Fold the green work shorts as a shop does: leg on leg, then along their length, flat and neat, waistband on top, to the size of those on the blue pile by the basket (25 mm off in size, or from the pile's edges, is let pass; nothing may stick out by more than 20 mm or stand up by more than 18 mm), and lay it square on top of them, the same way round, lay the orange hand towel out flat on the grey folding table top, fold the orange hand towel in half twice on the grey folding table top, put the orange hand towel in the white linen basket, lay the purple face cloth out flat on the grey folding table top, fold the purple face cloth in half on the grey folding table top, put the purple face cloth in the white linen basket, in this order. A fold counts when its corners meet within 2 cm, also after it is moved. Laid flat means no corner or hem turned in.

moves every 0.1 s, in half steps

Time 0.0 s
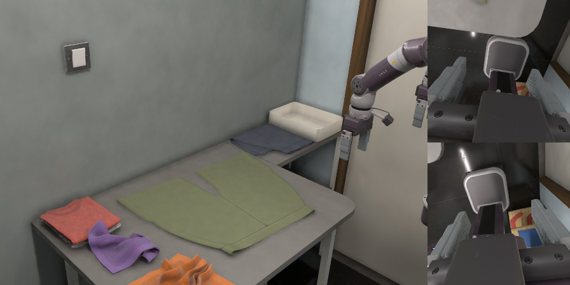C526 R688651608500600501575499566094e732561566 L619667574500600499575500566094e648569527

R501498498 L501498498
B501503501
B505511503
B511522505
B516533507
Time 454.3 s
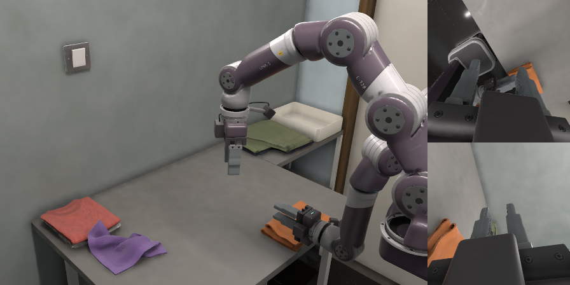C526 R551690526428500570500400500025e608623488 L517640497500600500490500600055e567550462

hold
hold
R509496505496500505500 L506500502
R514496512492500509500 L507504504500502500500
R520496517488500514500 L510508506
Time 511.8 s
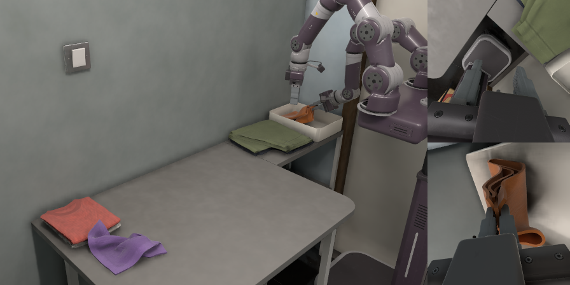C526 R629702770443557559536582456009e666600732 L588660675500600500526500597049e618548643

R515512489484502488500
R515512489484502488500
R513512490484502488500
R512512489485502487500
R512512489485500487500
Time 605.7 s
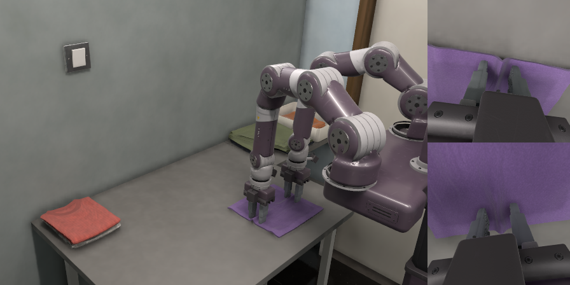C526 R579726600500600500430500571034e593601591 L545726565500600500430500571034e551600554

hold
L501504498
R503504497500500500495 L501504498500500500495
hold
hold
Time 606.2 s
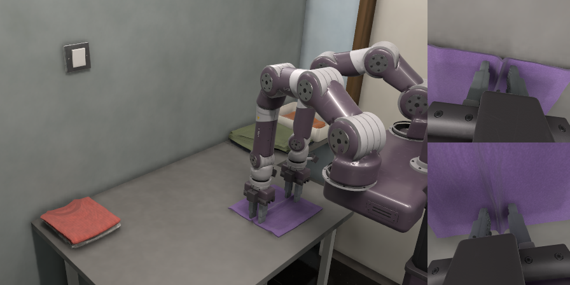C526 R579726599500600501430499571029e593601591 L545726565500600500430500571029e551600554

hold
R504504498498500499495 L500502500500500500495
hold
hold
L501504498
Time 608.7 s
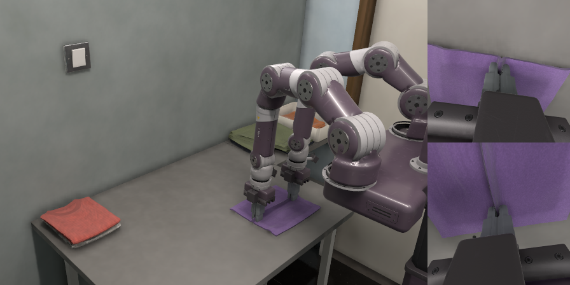C526 R579726599500600500430500572004e594601591 L545726565500600500430500571005e551600554

hold
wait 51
R504498498 L501496498
R505488497 L503488497
R507476495 L504476495
R505466494 L505466494
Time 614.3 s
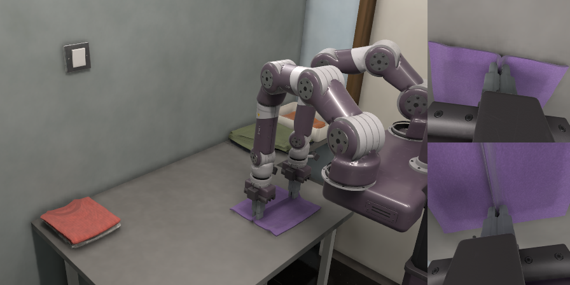C526 R580722599500600500430500572004e594598591 L545723565500600500430500571005e552597554

R507460492 L507458495
R507456495 L508456494
R507454495 L505454494
R505454494 L505454494
R505454494 L505454494
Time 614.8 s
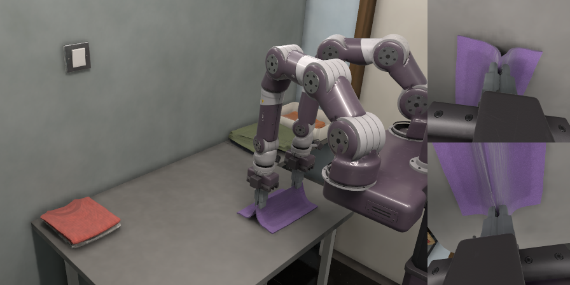C526 R581710598500600500430500572004e597587589 L547711563500600500430500571005e554586551

R507454495 L505456494
R507454495 L505456494
R507456495 L507456492
R505458494 L505458494
R505462494500498500500 L504462495
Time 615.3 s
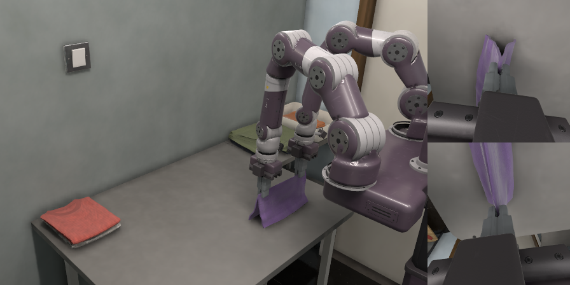C526 R582699597500600500430500571004e601576586 L548700562500600500430500571005e557575547

R504472495 L504470495
R504480498 L504480495
L501490498
R501496498
R501498498
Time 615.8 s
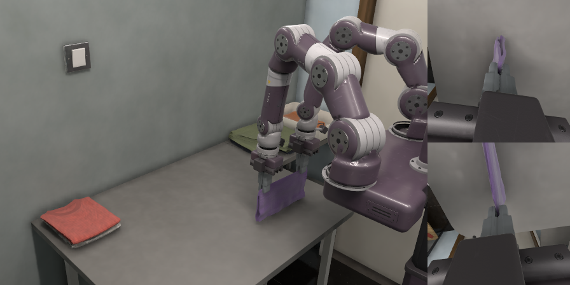C526 R583695596500600500430500571004e603572585 L548696562500600500430500571005e558571545

hold
hold
hold
hold
hold
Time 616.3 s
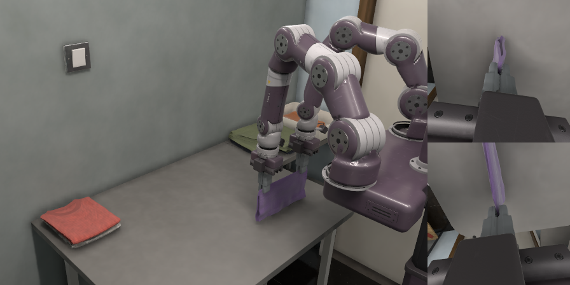C526 R583695596500600500430500571004e604572585 L548696562500600500430500571005e558571545

hold
hold
hold
hold
hold
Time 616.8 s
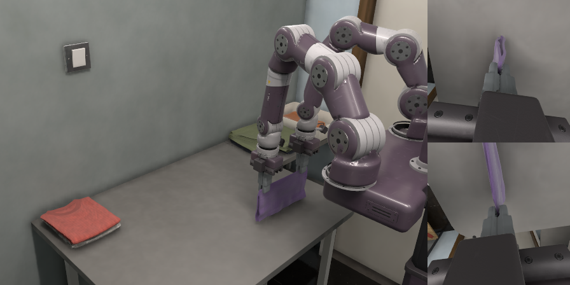C526 R583695596500600500430500571004e604572585 L548696562500600500430500571005e558571545

hold
hold
hold
hold
hold
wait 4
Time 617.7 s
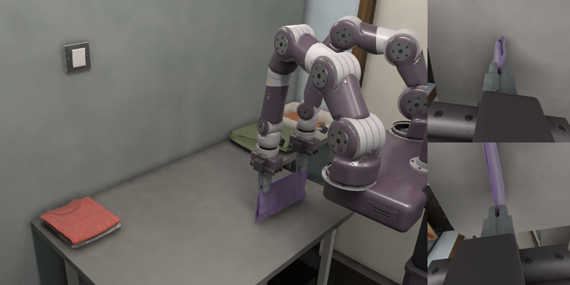C526 R583695596500600500430500571004e604572585 L548696562500600500430500571005e558571545

hold
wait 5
R499502502 L499502502
R496508505 L496506505
R492514509 L493512508
R488516511 L489514509
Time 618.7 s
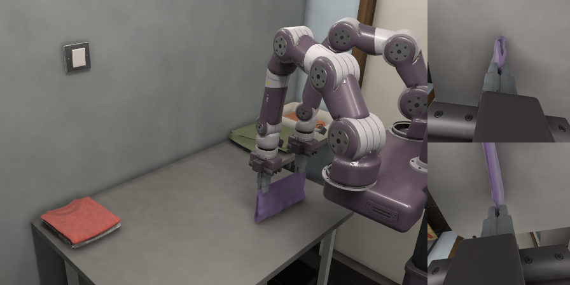C526 R582697597500600500430500571004e602574586 L547698563500600500430500571005e557573546

R487518512 L485516514
R484518515 L486516517
R482516518 L483516520
R483514520 L480514520
R483512520 L482514518
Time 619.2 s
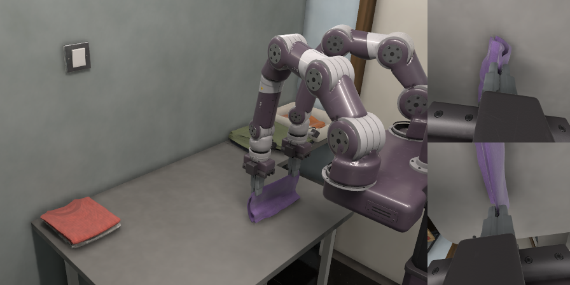C526 R577702602500600500430500571004e599580589 L543702568500600500430500571005e554579548

R482512518 L480512520
R482514518 L482514518
R482516518 L483516517
R482518518 L484516518
R483518517 L483516520
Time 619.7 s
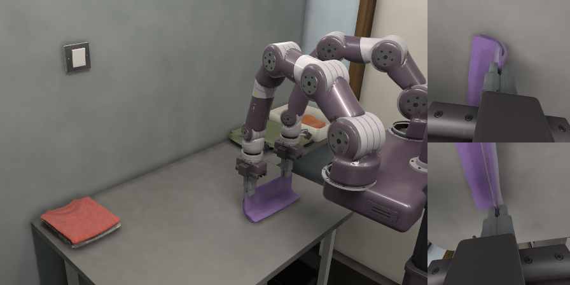C526 R572707607500600500430500571004e597586592 L537707573500600500430500571005e552585550

R486518517 L483520517
R486520517 L484520515
R483520517 L484520515
R484520515 L484520515
R485520514 L487520515
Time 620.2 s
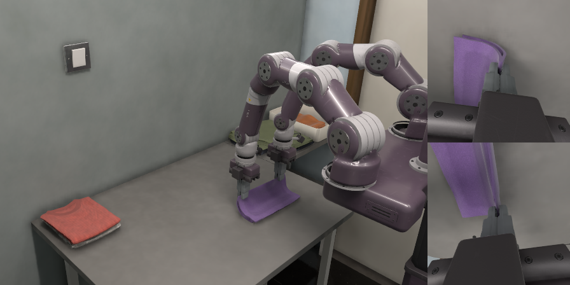C526 R567712612500600500430500571004e595593595 L533713578500600500430500571005e549592552

R484522515 L487520515
R487522515 L484522515
R488522514 L485522514
R487522512 L488522511
R489520509 L491520511
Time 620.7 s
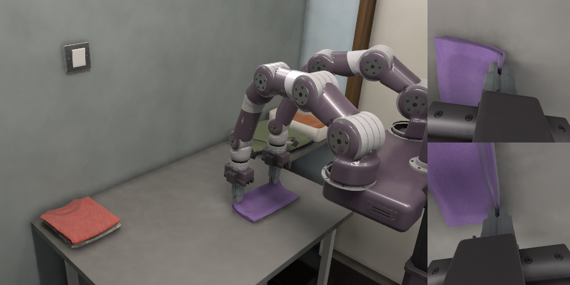C526 R563719616500600500430500571004e593601597 L529719582500600500430500571005e547600554

R495514506 L493516508
R496510505 L497510503
L499504502
hold
hold
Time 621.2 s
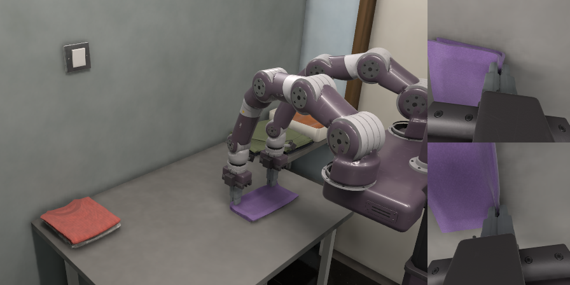C526 R562722617500600500430500571004e592604598 L527722583500600500430500571005e547604554

hold
R499498502500500500510 L499496502500500500506
R496496505500500500517 L497496503500500500516
R495496506 L496496505
R496496505500500500510 L493494505500500500510
R496496505 L493494505
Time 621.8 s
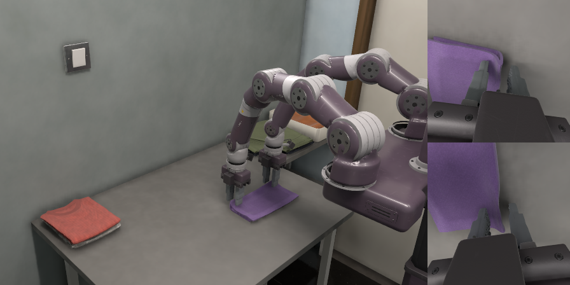C526 R561721619500600500430500571031e592605598 L526722584500600500430500571031e546604554

R495494506500500500510 L496494505500500500510
R495494506 L495494506
R495492506500500500509 L495492506500500500509
R493492505 L495492506
R493492505 L495494506
